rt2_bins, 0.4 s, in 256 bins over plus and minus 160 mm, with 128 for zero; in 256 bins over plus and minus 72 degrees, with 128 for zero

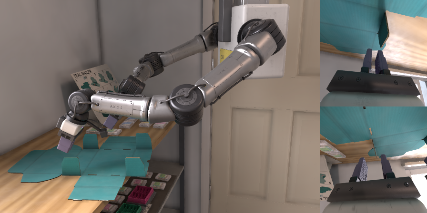R 586 77 116, 55 -11 -83, 19 98 0, 36. L 728 264 103, 43 -8 -90, 19 98 0, 13. Base. Camera 518 1241 483, -11 -96 -26, -99 12 -2

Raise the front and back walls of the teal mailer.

0 61 138 122 122 98 129 157 140 131 127 128 129 128 255 128 128 128
